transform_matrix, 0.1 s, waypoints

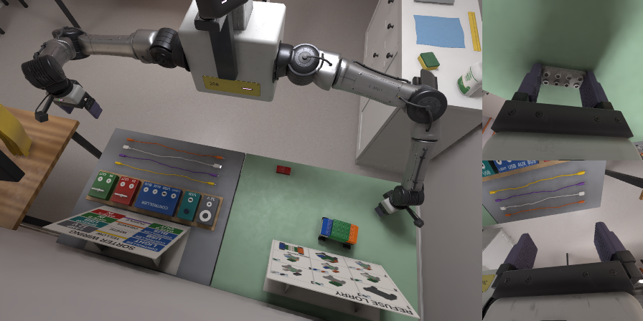R 315 -450 435, 0 0 -100, 0 -100 0, 94. L 292 679 14, 0 0 -100, 61 -79 0, 63. Camera 689 230 1110, -40 -16 -90, -23 97 -7
right matrix: 1.000 0.001 0.000 0.315 0.001 -1.000 -0.001 -0.450 0.000 0.001 -1.000 0.435; gripper: 0.094
left matrix: 0.794 0.607 -0.001 0.292 0.607 -0.794 -0.001 0.679 -0.001 0.000 -1.000 0.014; gripper: 0.063

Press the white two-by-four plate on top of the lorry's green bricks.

right matrix: 1.000 -0.006 0.000 0.316 -0.006 -1.000 -0.001 -0.449 0.000 0.001 -1.000 0.435
left matrix: 0.792 0.611 0.001 0.292 0.611 -0.792 -0.001 0.679 0.000 0.001 -1.000 0.023; gripper: 0.053
